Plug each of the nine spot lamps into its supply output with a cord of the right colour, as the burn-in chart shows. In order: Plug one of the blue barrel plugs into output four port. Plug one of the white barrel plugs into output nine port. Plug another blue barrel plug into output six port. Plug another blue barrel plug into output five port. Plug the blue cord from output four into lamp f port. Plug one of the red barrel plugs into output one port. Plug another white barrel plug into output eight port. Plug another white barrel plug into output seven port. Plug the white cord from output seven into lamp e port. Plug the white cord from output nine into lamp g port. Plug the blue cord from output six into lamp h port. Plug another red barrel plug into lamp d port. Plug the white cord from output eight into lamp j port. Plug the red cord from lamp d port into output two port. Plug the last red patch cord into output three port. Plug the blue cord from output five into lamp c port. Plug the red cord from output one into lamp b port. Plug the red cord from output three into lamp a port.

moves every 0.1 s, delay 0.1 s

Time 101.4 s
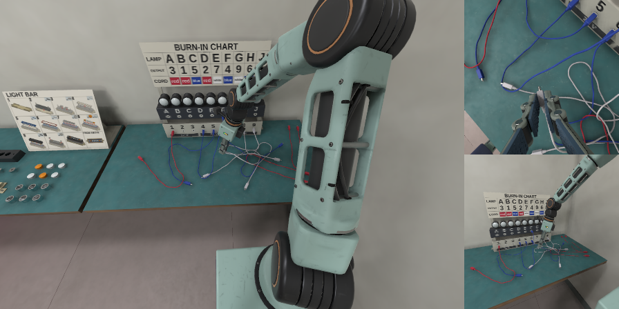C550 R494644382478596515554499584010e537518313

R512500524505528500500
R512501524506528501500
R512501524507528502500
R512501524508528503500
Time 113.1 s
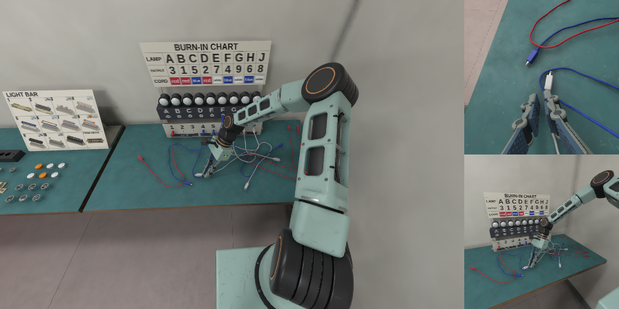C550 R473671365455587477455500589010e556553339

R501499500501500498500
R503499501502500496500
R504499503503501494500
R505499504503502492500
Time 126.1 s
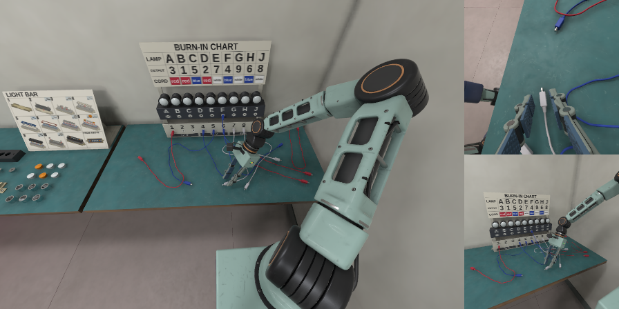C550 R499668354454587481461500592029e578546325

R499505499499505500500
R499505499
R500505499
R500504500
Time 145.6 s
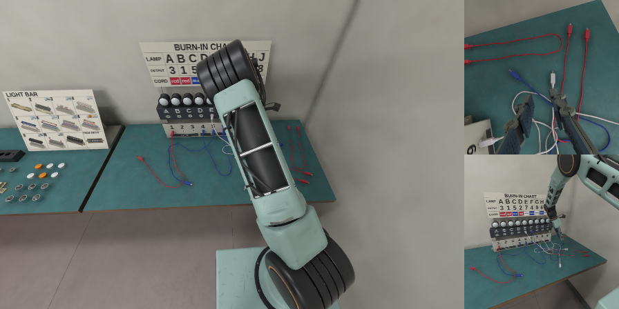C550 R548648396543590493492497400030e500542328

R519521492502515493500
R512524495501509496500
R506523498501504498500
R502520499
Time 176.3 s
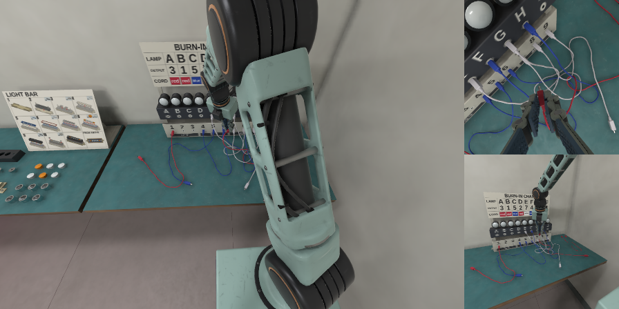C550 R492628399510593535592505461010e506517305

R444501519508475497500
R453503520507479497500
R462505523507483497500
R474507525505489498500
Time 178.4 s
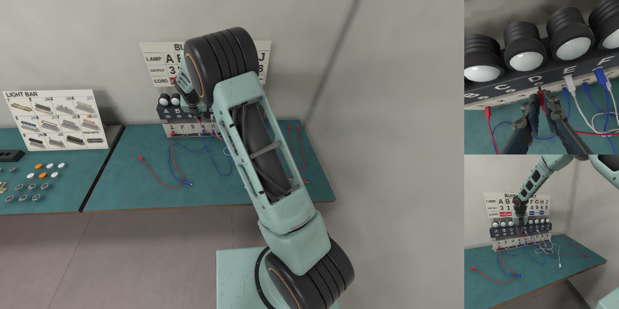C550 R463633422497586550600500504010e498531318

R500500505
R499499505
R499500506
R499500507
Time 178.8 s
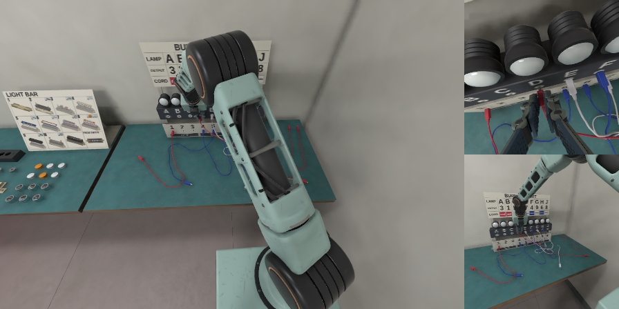C550 R463633424498587550600500504010e498533319

R499500508
R499500509
R499500509
R499500510
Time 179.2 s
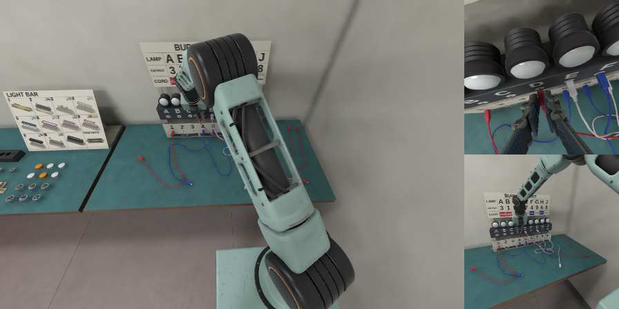C550 R463633425498587549600500504010e498534321

R499500512
R499500509
R499500511
R499500512
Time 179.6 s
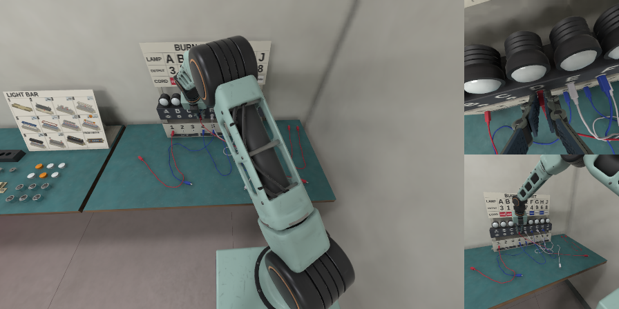C550 R463633426498587549600500504010e498535322

R500501501501500500500
hold
hold
R500500502
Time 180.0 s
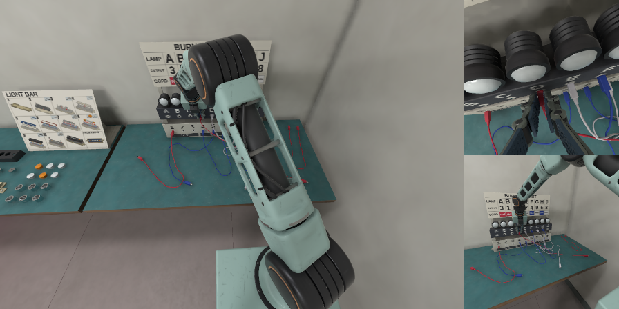C550 R463633426498587549600500504010e498534321

hold
hold
R500499500502500501500
R500499499
R500499499
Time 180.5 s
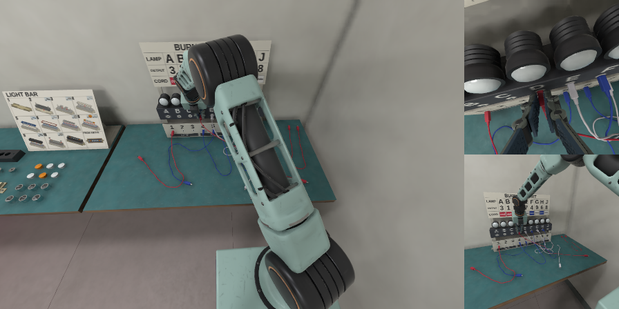C550 R463634425497587550600501504010e498533320

hold
hold
R500499499500500499519
hold
hold
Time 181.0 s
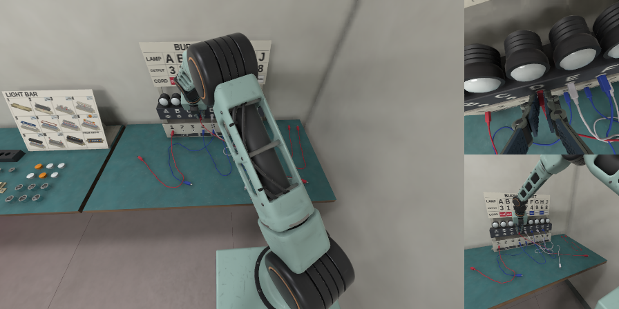C550 R463633425498587550600500504014e498533319

hold
hold
hold
R500496497
R501489491
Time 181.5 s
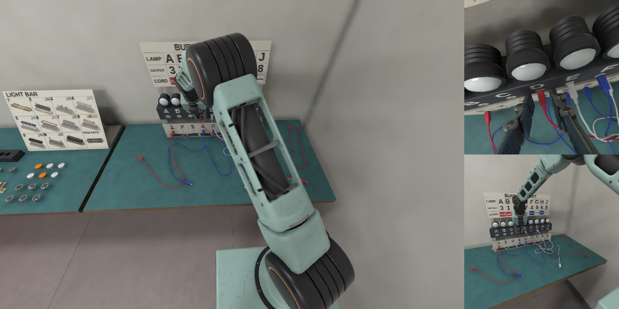C550 R463633425498587550600500504030e498533319

R503483483499497499500
R507481476497492497500
R513487473494486494500
R518498473492480492500
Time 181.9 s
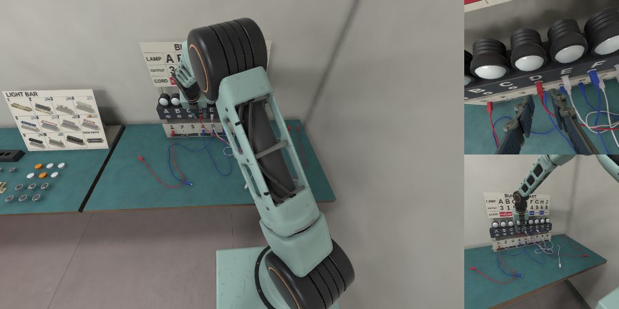C550 R465626417497588548599497512030e503524313

R521506474491475492500
R522510475490474492500
R522510475490473493500
R521511476491473494500
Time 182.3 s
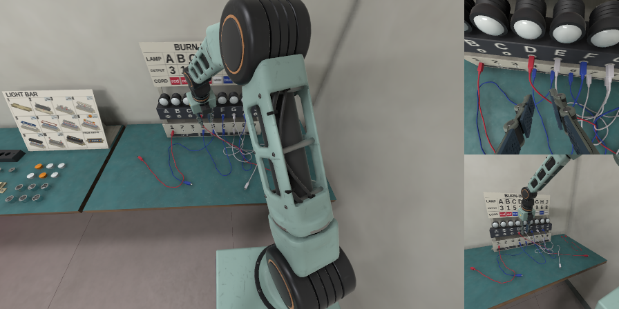C550 R474629406493594534587489548030e516521314

R522510477492473495500
R522510476491473496500
R522511476491472497500
R522511476492471498500
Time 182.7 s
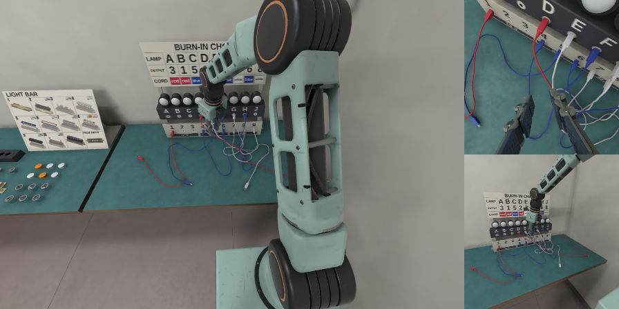C550 R483633395489598519560491579030e528520316

R522511476493471499500
R522510476493472501500
R522510476493472502500
R522510476493472502500
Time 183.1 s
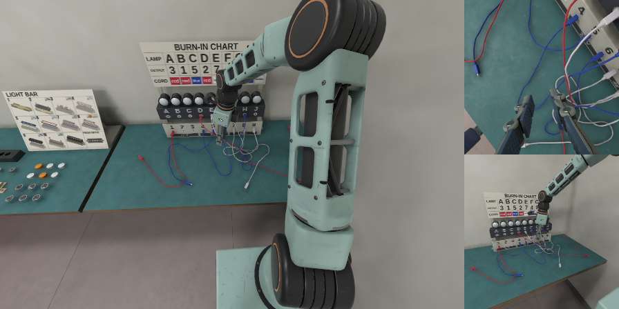C550 R493638385485599504521500598030e540521317

R521510476493472503500
R521510476494472505500
R522510477494472506500
R522510477494473507500
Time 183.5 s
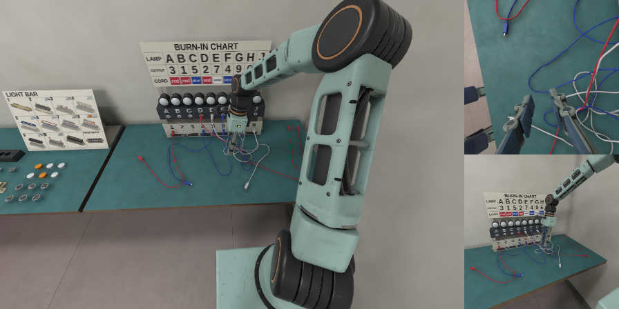C550 R502642374481597488479508597030e551525319

R522510476495473508500
R521510476495473509500
R521509476495473510500
R521510478496475510500
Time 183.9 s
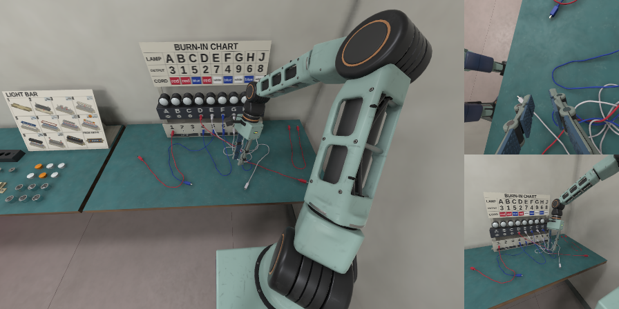C550 R512646364477593472441510580030e563531321

R519511479496478510500
R517514481496480510500
R513519486497484508500
R508524491499490506500
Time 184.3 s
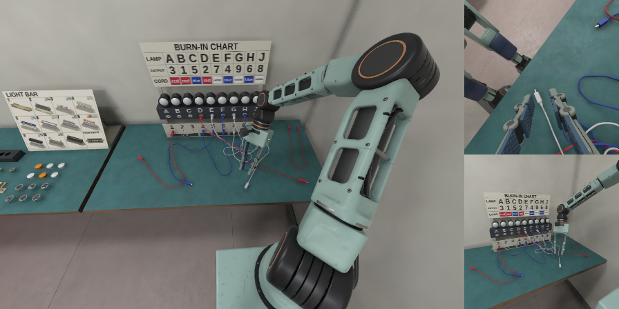C550 R519652355475588460418502557030e572539323

R504525494499494503500
R502520498
R500513500
hold
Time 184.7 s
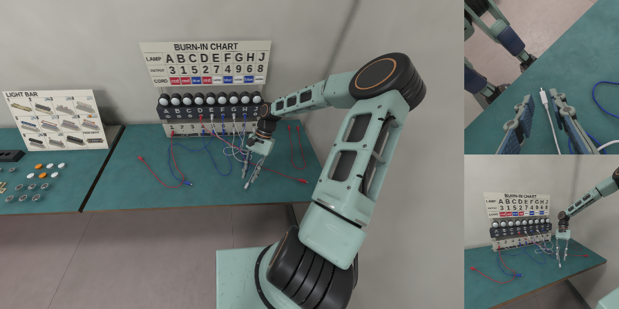C550 R521661353474586456414500550030e574545326

R500501500
hold
hold
R500501500
R500503500
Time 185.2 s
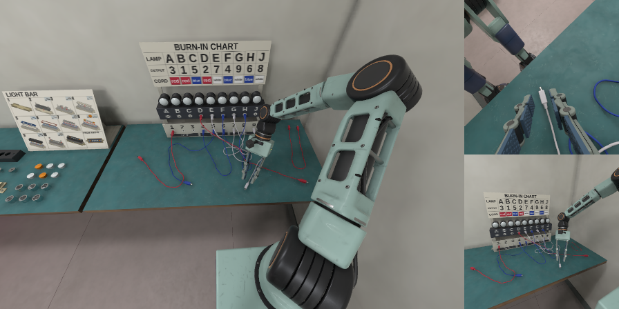C550 R521662353475587457414500550030e574545326

R500505499
R499505499
R498505498500499500500
R498505498
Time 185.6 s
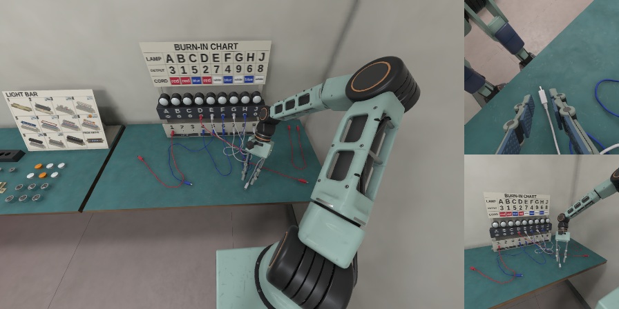C550 R521664353475587457414500550030e574547327

R498505497500499500500
R499504497500499500500
R499504498
R499505498500499500500
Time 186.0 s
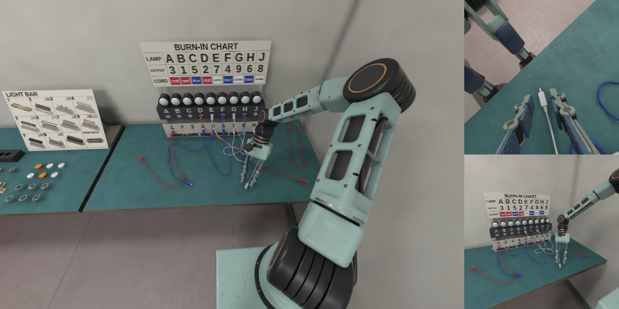C550 R520666352475586456413500549030e574547328

R499505498
R499505499501499500500
R499505500
R499505500
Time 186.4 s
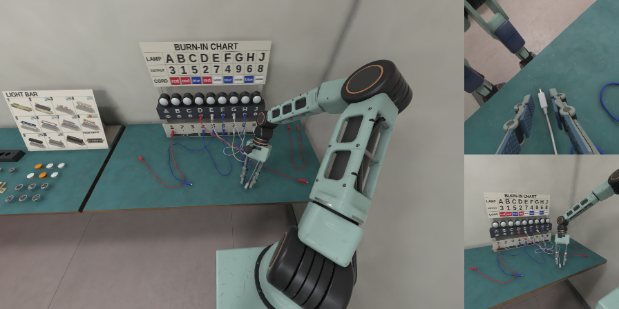C550 R520668351476587457412500548030e573549329

R500505500
R500505500
R500504500
R500503500
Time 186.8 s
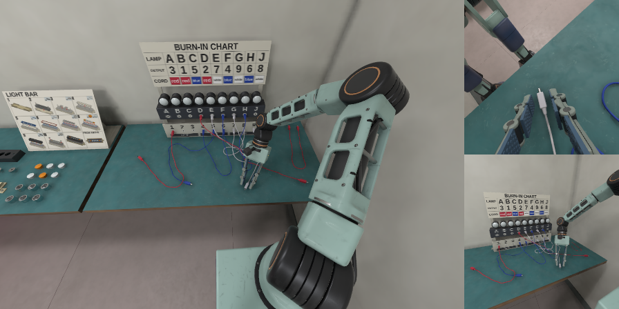C550 R520670351476587457412500548030e573550330

R500503500
R500503500
R500503500
R500500500
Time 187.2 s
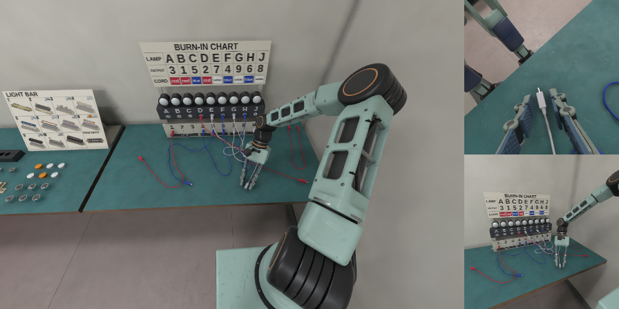C550 R520671352476587457412500548030e573550330

hold
hold
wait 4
R500499500499500500480
hold
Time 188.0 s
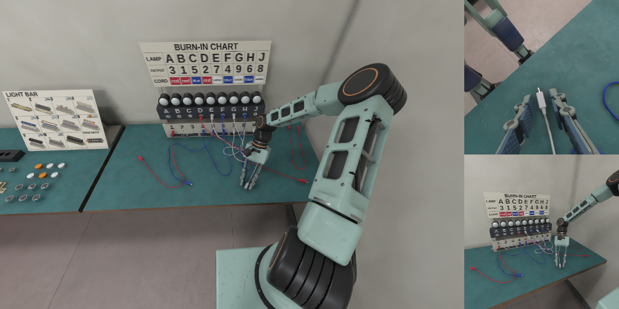C550 R520671351476587456412500548030e573550330

R500500500
hold
hold
R500500500500500500497
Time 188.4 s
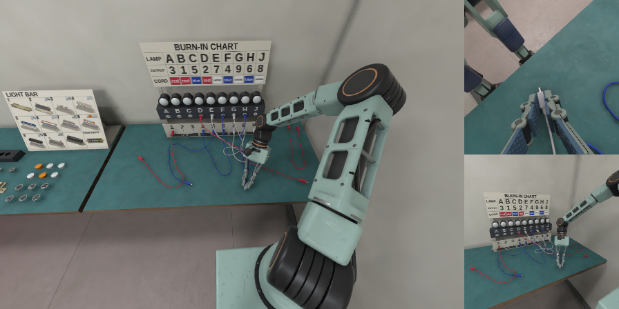C550 R520671351476586456412500548011e573551330

hold
hold
R500491500
R501480501501501500494
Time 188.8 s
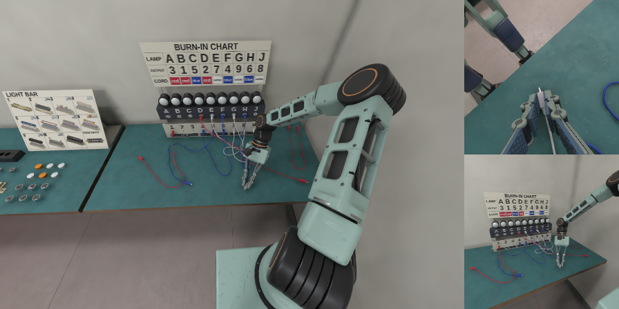C550 R520671351476586456412500548011e573550330

R502471505501505497494
R502467510502511494494
R503472516503518491500
R505480519503523489500
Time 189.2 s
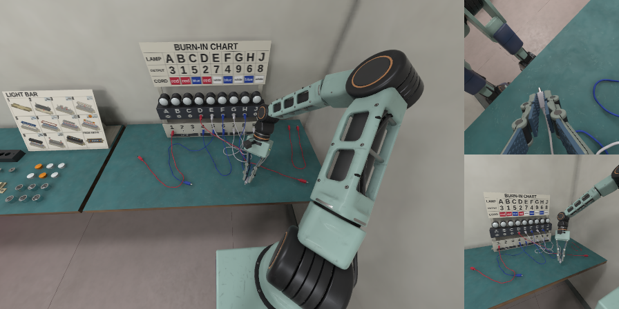C550 R520658354477589461418504558010e571538323

R505486522503526488500
R504487523504526488500
R505488522505526490500
R505488522506527491500
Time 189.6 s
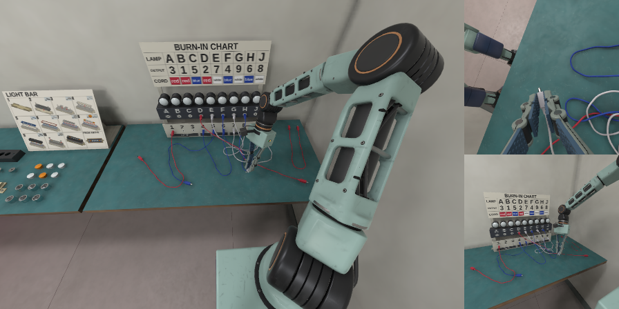C550 R522652364480595475448512584010e563529319

R505488522506528492500
R505487523506528493500
R506487523506528494500
R505488523506528495500
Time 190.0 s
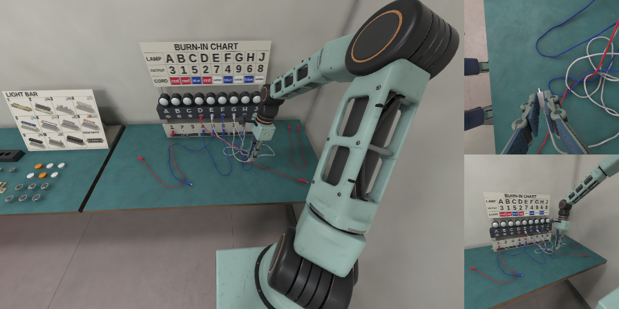C550 R525646373483598491488507599010e557522314

R505488522506528496500
R505489523507529498500
R505490523508529499500
R505491522507528500500
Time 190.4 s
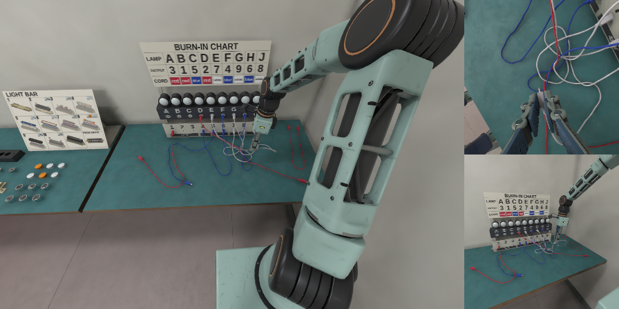C550 R527642382487599504526499597010e552519312

R505491522507528501500
R505491522508528502500
R505491522508528503500
R505491522508528504500
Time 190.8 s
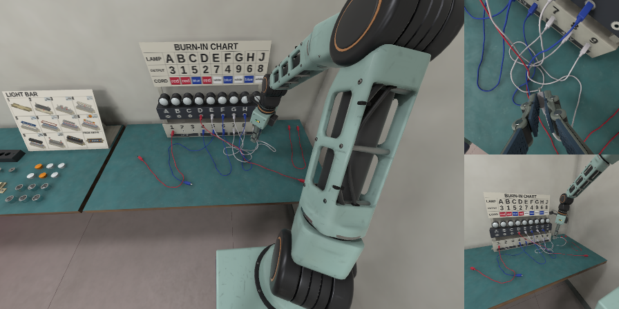C550 R529637393491597522567490573010e545516309

R505491523509527505500
R505491522509527506500
R505492521509526507500
R505493522509525508500
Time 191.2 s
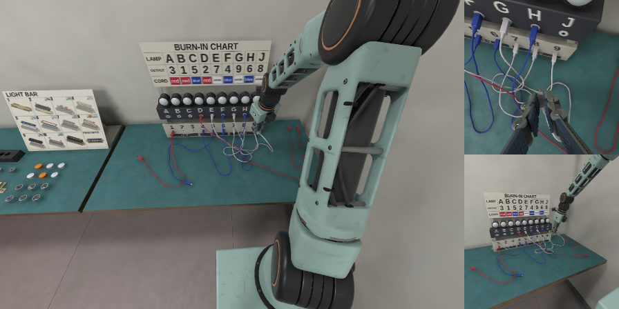C550 R532633403495593537592490539010e540515308

R504495524509522508500
R503497527507518507500
R502503528505513505500
R500507528503507503500
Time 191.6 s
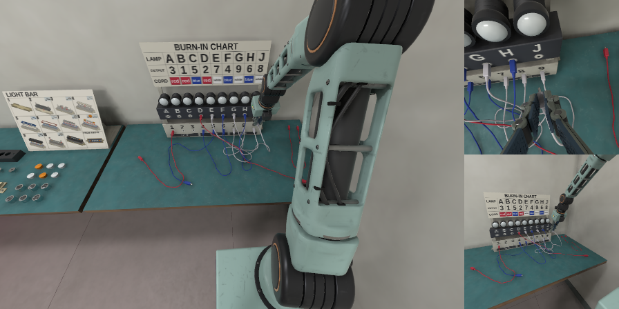C550 R533631414497588548600498509010e536517312

R499507523502503501500
R500506517
R500503508
hold
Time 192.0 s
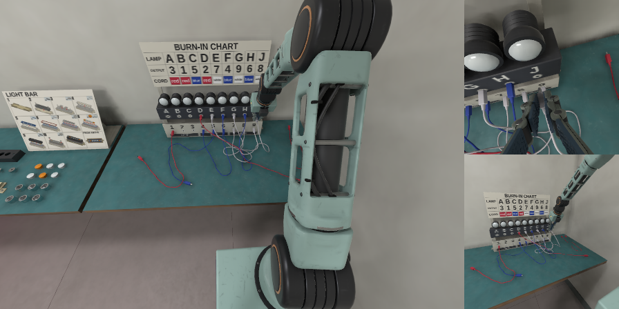C550 R533635422498587550600500504010e535521318

hold
hold
hold
R500500503
R500500505
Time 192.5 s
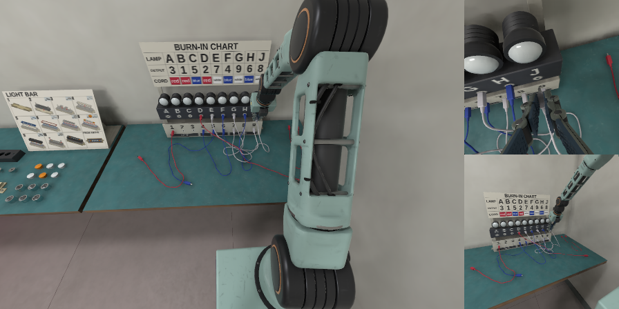C550 R533634422498587550600499504010e535521318

R500500506499500501500
R500500505
R501500505
R500500505
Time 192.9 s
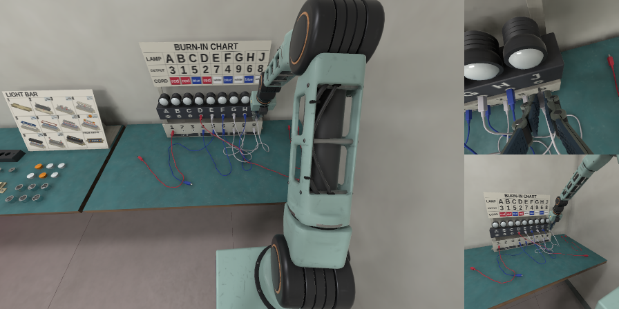C550 R533634425498587549600500504010e536523319

R500500505
R500500505
R500500505
R500500505
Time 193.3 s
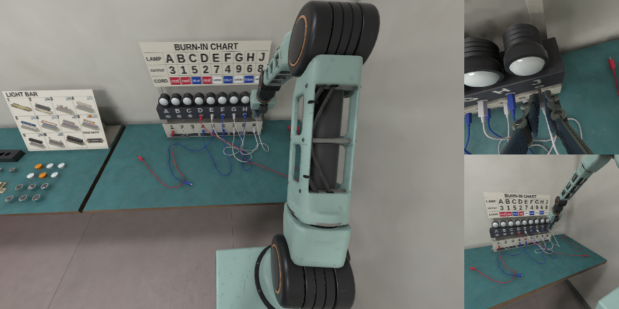C550 R533634427498587549600500504010e536524321

R499501506501500500500
R499500506
R499500507
R499500509
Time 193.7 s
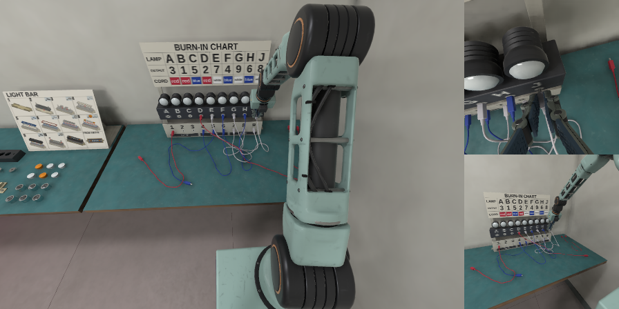C550 R533634428498587549600500504010e536525322

R499501509
R499501510
R499501511
R499500510
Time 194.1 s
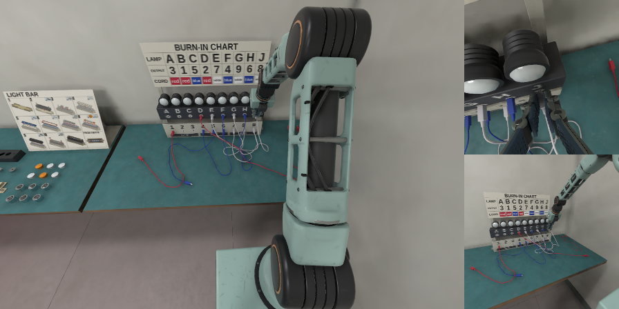C550 R533634430498587549600500504010e536526323

R499500510
R499500512
R500502502500500500500
R500501502501500500500
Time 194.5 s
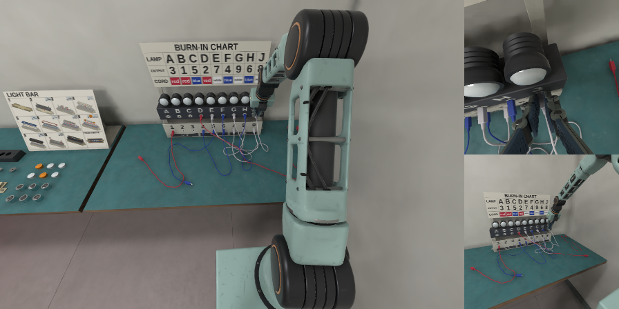C550 R533634430498588548600500504010e535526323

hold
hold
hold
hold
R499500500502500500500
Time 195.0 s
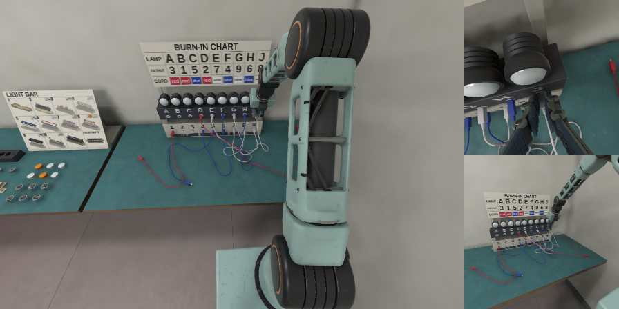C550 R533634430498588548600500504010e535526322

R499500499
hold
hold
hold
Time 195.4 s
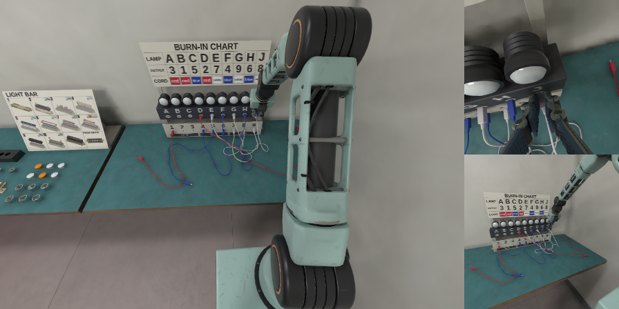C550 R533634429498587550600500503010e535525322

hold
R500500499500500500519
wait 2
R500500500
hold
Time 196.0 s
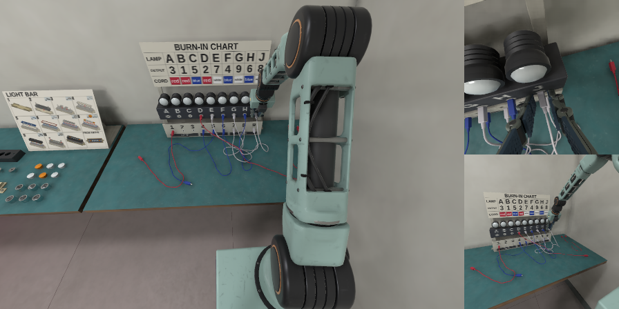C550 R533634429498587550600500503030e535525321

hold
R500499499
R500493494
R501486488
R506481479498505502500
